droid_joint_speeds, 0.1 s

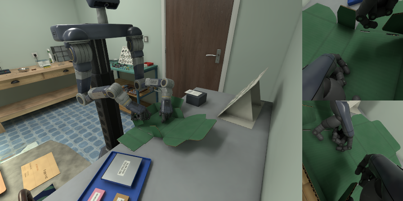R joints 3 -13 -12 118 13 -66 -23, 383 -95 830, 8 4 -100, 87 49 9, 31, tips 15 15 107, 16 78 107, 6 44 74, -10 41 66, -21 39 60. L joints -18 12 8 88 24 -82 -28, 424 40 782, -26 -7 -96, -71 69 14, 30, tips 16 -15 107, 16 -78 107, 6 -44 74, -10 -40 66, -22 -39 60. Torso joints 597. Base. Camera 884 -583 1305, -58 68 -44, 77 63 -5

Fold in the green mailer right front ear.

[-0.16, -0.10, -0.09, -0.08, 0.17, 0.11, -0.30, 0.69, 0.011, 0.005, -0.006, 0.000, 0.000, 0.000, 0.000, 0.000, 0.000, 0.000, 0.000, 0.000, 0.000, 0.000, 0.000, 0.00, 0.00, 0.00, 0.00, 0.00, 0.00, 0.00, 0.60, 0.000, 0.000, 0.000, 0.000, 0.000, 0.000, 0.000, 0.000, 0.000, 0.000, 0.000, 0.000, 0.000, 0.000, 0.000, 0.000, 0.000, 0.000, 0.00]
